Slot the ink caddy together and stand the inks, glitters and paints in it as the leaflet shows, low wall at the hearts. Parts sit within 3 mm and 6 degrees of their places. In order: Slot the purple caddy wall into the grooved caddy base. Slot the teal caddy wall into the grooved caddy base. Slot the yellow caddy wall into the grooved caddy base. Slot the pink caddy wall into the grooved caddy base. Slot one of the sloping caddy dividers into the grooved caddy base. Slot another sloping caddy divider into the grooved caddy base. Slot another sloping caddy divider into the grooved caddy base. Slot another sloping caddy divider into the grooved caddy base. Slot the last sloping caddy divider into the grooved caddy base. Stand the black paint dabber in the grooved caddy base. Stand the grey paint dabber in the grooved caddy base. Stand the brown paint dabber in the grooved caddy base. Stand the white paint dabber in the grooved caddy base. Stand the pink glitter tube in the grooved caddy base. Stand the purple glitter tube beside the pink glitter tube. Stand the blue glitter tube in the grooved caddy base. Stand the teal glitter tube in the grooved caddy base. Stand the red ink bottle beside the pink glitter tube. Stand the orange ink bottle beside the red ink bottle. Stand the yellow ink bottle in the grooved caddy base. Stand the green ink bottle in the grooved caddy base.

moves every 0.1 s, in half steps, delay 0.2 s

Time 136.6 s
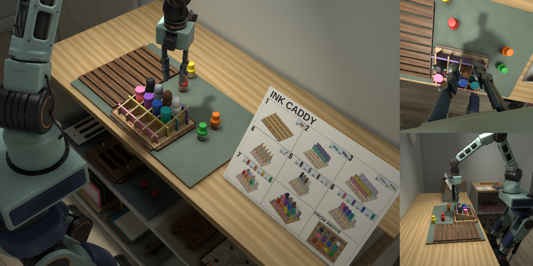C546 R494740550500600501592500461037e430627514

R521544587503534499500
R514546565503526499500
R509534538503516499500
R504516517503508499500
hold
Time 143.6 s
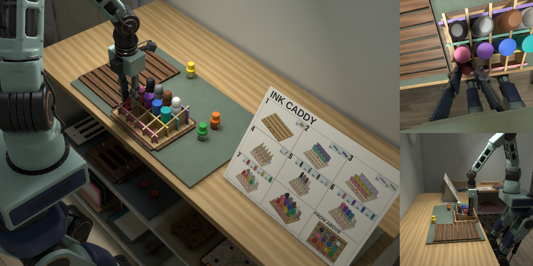C546 R459756540500600502575501434029e413618506

R529420496500494500500e494474453
R552430492500488500500
R574448490498480499500
R592470488498476499503
R599488488500476500500
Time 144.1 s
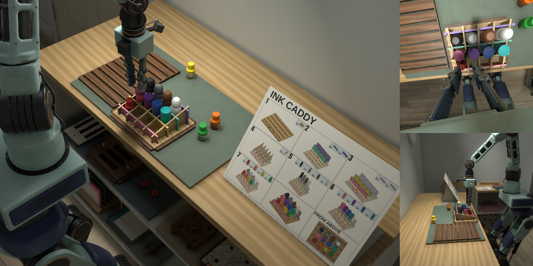C546 R469738538500600502581501441029e415612496

R597498487500476500503
R597502485498474499500
R599506486501476498500e557528530
R597506485501476498500e558530526
R597508485501476498500e562534521
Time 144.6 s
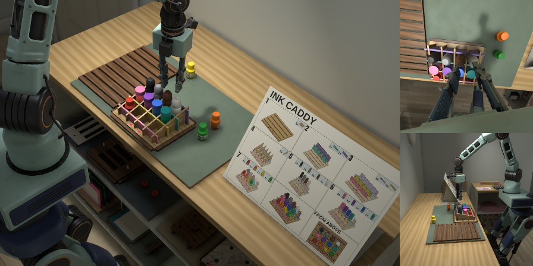C546 R497737534499600501592501462034e430618503

R597516487501476498500e568538519
R590532487501476498503
R577552488501474498503
R556562493501480498503
R531560497
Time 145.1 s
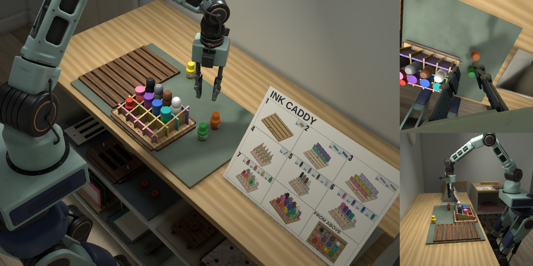C546 R522744530499600501599501485037e449630508

R511544498
R500520500
hold
hold
R500500500
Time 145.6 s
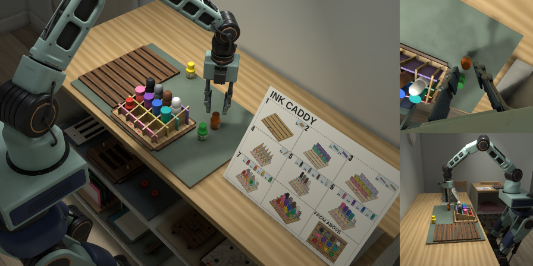C546 R526753530500600501599500488037e455635510

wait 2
R500516500498500499500
R502530501
R501530503
R500522500
hold
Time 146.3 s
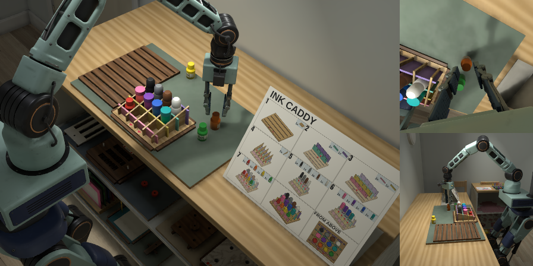C546 R526757530500600500599500488037e456637512

R500504500
hold
R500500500500500500463
hold
hold
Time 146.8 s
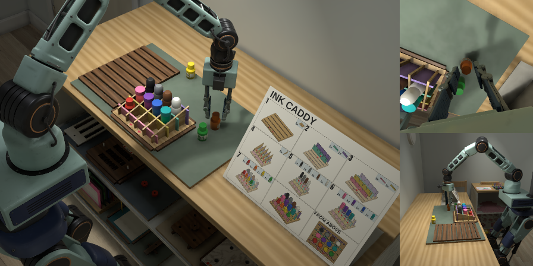C546 R526760530500600501599500488036e457638512

hold
hold
hold
R500482500
R500450500
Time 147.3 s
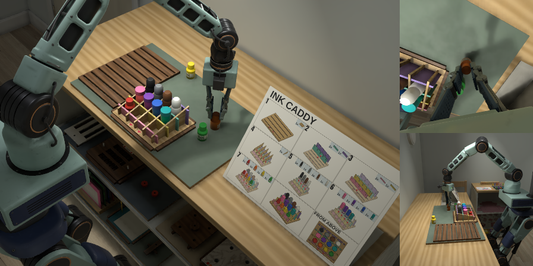C546 R526759530500600501599500488022e457638512

R491422501e466464487
R476406502
R454408502
R434418501
R418436503
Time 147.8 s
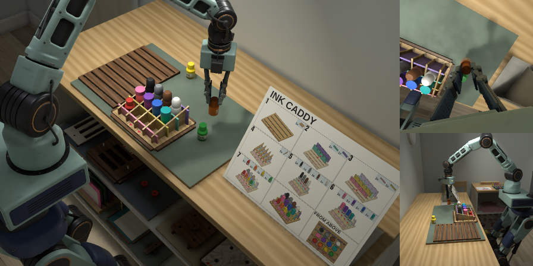C546 R521739530501600501599499488022e447627507

R407450503
R401460503
R399464502
R396468504
R394472503
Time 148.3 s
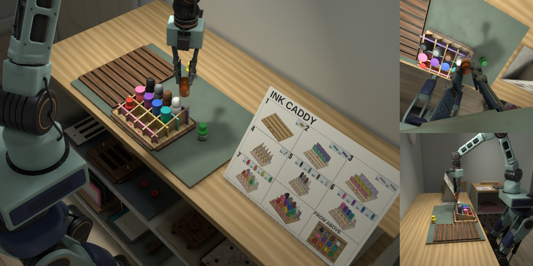C546 R495725531501600501599499488022e427612493

R396488504
R401514501
R422548503e481498495
R454580502e491512541
R480592501e502520563
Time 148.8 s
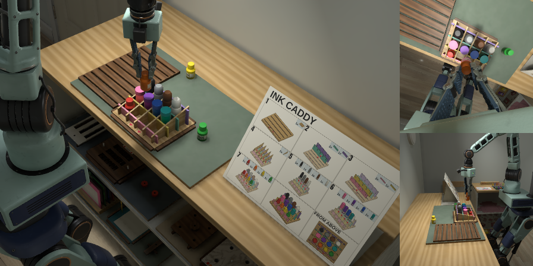C546 R469726532501600501599499488022e417606480

R496580499e508522559
R501552498
hold
R500502500
hold
